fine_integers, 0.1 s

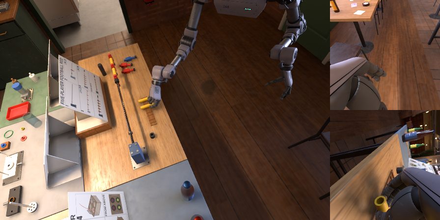R 640 -354 872, 44 -46 -77, 72 69 0, 16, tips 15 31 124, 22 62 125, 5 63 125, -11 40 63, -27 38 58. L 301 345 915, 29 -42 -86, -35 -88 31, 96, tips 15 12 123, 26 -105 124, 5 -106 125, -16 -106 122, -40 -102 103. Base. Camera 1223 150 1873, -47 -33 -82, -42 90 -11
64028,-35405,87179,9756,22910,-3500,1609,1520,3138,12372,2183,6241,12500,500,6254,12481,-1135,3995,6331,-2715,3794,5753,30110,34542,91475,26743,-4165,5105,9600,1502,1200,12308,2592,-10547,12442,500,-10624,12529,-1612,-10638,12167,-3973,-10205,10317,0,0,0

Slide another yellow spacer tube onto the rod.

64028,-35405,88280,9756,22908,-3501,109,1619,4384,11998,2081,5424,12315,500,5541,12290,-1132,3995,6151,-2712,3792,5591,30109,34542,91476,26740,-4165,5113,9600,1500,1195,12310,2592,-10540,12445,500,-10616,12531,-1612,-10637,12167,-3972,-10201,10319,4,0,0
